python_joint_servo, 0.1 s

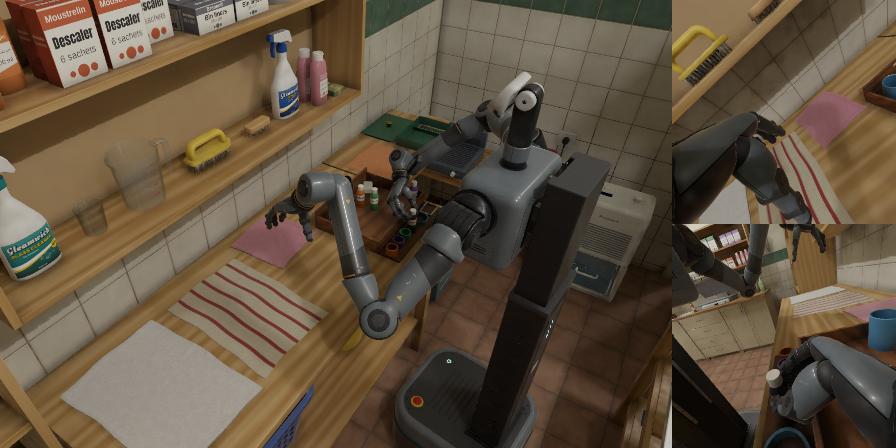R joints 67 61 -102 86 -22 68 119, 388 -101 895, -77 15 -62, 18 98 1, 22, tips 17 27 123, 25 66 125, 6 65 124, -14 43 57. L joints 7 50 19 133 53 -101 23, 479 378 1084, 0 0 -100, -100 0 0, 96, tips 17 13 122, 29 -106 123, 6 -107 125, -18 -107 121. Torso joints 662. Base. Camera -316 1133 1969, 51 -60 -62, -77 -64 0
right.servo_j([1.170, 1.066, -1.784, 1.509, -0.391, 1.193, 2.075])
right.gripper.move(0.022)
right.move_thumb(0.017, 0.027, 0.123)
right.move_index(0.025, 0.066, 0.125)
right.move_middle(0.006, 0.065, 0.124)
right.move_ring(-0.014, 0.043, 0.057)
left.servo_j([0.118, 0.877, 0.339, 2.318, 0.921, -1.763, 0.407])
left.gripper.move(0.096)
left.move_thumb(0.017, 0.013, 0.122)
left.move_index(0.029, -0.106, 0.123)
left.move_middle(0.006, -0.107, 0.125)
left.move_ring(-0.018, -0.107, 0.121)
torso.move(0.662)
base.move(0.000, 0.000, 0.000)

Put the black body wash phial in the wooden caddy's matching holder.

right.servo_j([1.170, 1.066, -1.784, 1.510, -0.392, 1.192, 2.074])
right.move_thumb(0.017, 0.026, 0.123)
right.move_index(0.025, 0.067, 0.125)
right.move_middle(0.006, 0.066, 0.124)
right.move_ring(-0.013, 0.043, 0.056)
